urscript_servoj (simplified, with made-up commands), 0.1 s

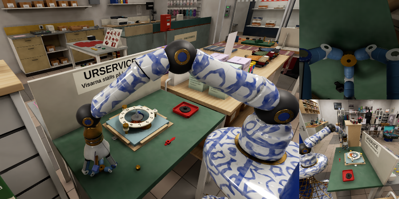R joints -36 57 19 72 -20 54 29, 455 424 2, 0 1 -100, 87 50 1, 22, tips 0 -20 133, 16 9 133, -16 9 133. Torso joints 523. Base. Camera 11 580 549, 63 -60 -49, -70 -72 -2
servoj([-0.6291, 1.0033, 0.3357, 1.2501, -0.3476, 0.9368, 0.4986])
rq_move(215)
set_thumb([0.000, -0.020, 0.133])
set_index([0.016, 0.009, 0.133])
set_middle([-0.016, 0.009, 0.133])
set_torso([0.523])
set_base([0.000, 0.000, 0.0000])

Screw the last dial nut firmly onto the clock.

servoj([-0.6288, 1.0005, 0.3362, 1.2506, -0.3469, 0.9390, 0.4983])
rq_move(245)
set_thumb([0.000, -0.014, 0.128])
set_index([0.006, 0.003, 0.126])
set_middle([-0.007, 0.004, 0.126])
set_base([0.000, 0.000, -0.0002])
